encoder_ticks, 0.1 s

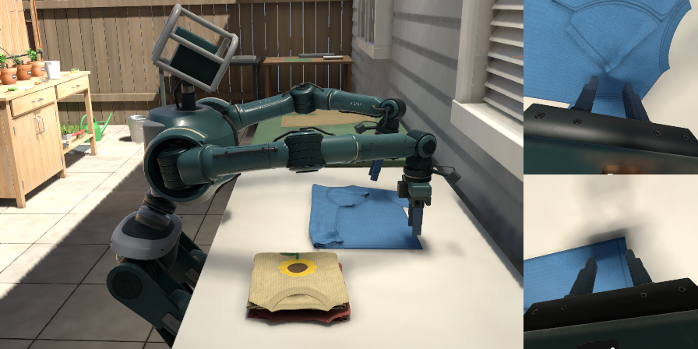R joints 102 17 -110 49 -71 86 -150, 617 -170 852, 0 -1 -100, 0 -100 1, 47. L joints 105 19 -109 55 -63 98 -147, 553 167 880, -24 0 -97, 1 100 -1, 40. Torso joints 248. Base. Camera 355 -1453 1387, -9 95 -30, 100 8 -3
3205,2238,801,2605,1237,3023,336,47,3238,2268,810,2673,1331,3168,372,40,248,0,0,2048

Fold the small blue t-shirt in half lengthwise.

3205,2238,801,2605,1237,3023,336,47,3241,2260,811,2659,1288,3107,363,40,248,0,0,2048
